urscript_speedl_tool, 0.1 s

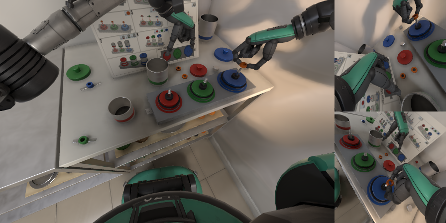R 277 258 337, -11 98 -14, -79 0 61, 10, tips 17 30 106, 18 64 108, 6 45 63, -10 43 56, -22 42 51. L 62 257 428, 1 100 1, -88 1 -48, 69, tips 15 11 123, 15 -103 124, 6 -43 75, -10 -40 66, -21 -39 60. Base. Camera 351, 3 87 49, 100 -4 0

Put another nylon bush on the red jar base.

speedl(in_tool([-0.009, -0.001, 0.052, 0.03, -0.03, 0.01]), a=5) # right
rq_move(255) # right
set_thumb([0.000, 0.000, 0.000]) # right
set_index([0.000, 0.000, 0.000]) # right
set_middle([0.000, 0.000, 0.000]) # right
set_ring([0.000, 0.000, 0.000]) # right
set_little([0.000, 0.000, 0.000]) # right
speedl(in_tool([0.000, 0.000, 0.000, 0.00, 0.00, -0.07]), a=5) # left
rq_move(115) # left
set_thumb([0.000, -0.037, 0.003]) # left
set_index([0.000, 0.041, -0.004]) # left
set_middle([0.000, 0.000, 0.000]) # left
set_ring([0.000, 0.000, 0.000]) # left
set_little([0.000, 0.000, 0.000]) # left
set_base([0.000, 0.000, 0.00])
